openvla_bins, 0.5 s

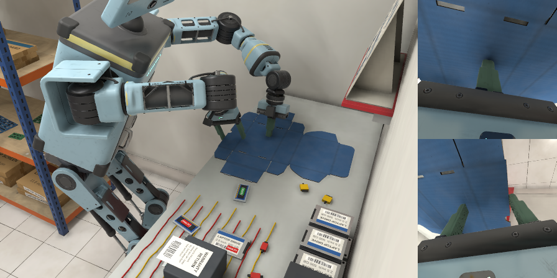R 91 -11 1401, 37 76 53, -85 5 53, 77. L 232 -22 1420, -11 94 34, 89 24 -39, 0. Base. Camera 806, -1 -82 -57

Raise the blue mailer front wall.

140 109 108 128 128 128 176 128 128 128 128 128 128 1 128 128 128
